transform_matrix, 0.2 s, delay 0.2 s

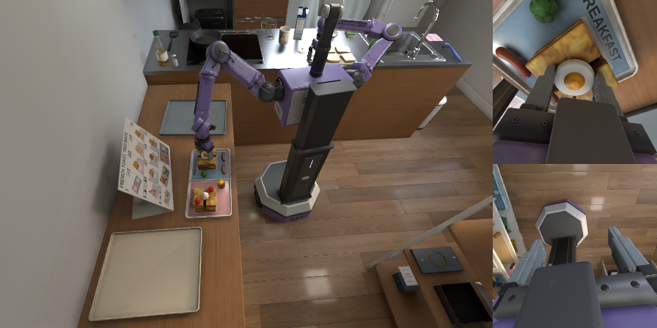R 379 -191 278, 0 0 -100, 0 -100 0, 94. L -57 595 72, 0 0 -100, 83 57 0, 57. Base. Camera -865 604 1044, 57 -17 -80, -25 -97 2
right matrix: 1.000 0.001 0.001 0.379 0.001 -1.000 0.000 -0.191 0.001 0.000 -1.000 0.278; gripper: 0.094
left matrix: -0.565 0.825 0.003 -0.057 0.825 0.565 -0.005 0.595 -0.006 0.000 -1.000 0.072; gripper: 0.057
base: 0.000 0.000 0.000

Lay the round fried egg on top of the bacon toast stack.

right matrix: 1.000 0.002 0.001 0.379 0.002 -1.000 0.000 -0.191 0.001 0.000 -1.000 0.278
left matrix: -0.565 0.825 0.003 -0.057 0.825 0.565 -0.005 0.595 -0.006 0.000 -1.000 0.076; gripper: 0.072
